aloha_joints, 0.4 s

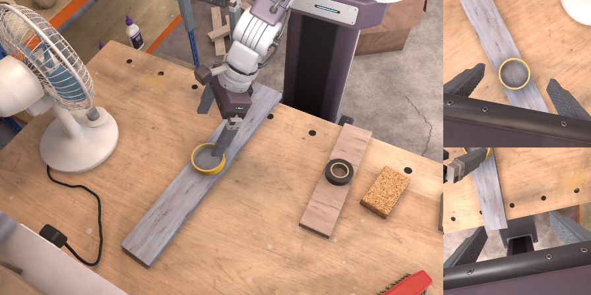R joints -16 17 103 0 60 16, 396 -92 247, 0 0 -100, 0 -100 0, 110. L joints -15 46 83 23 31 -47, 572 -4 145, 31 -29 -91, -69 -72 0, 110. Torso joints 753. Camera 960 320 840, -43 -34 -84, -50 86 -9
[-0.262, 0.802, 1.449, 0.406, 0.533, -0.814, 1.00, -0.277, 0.290, 1.801, 0.000, 1.052, 0.276, 1.00, 0.753]

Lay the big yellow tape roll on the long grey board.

[-0.258, 0.770, 1.438, 0.379, 0.579, -0.785, 1.00, -0.277, 0.290, 1.801, 0.000, 1.052, 0.277, 1.00, 0.753]
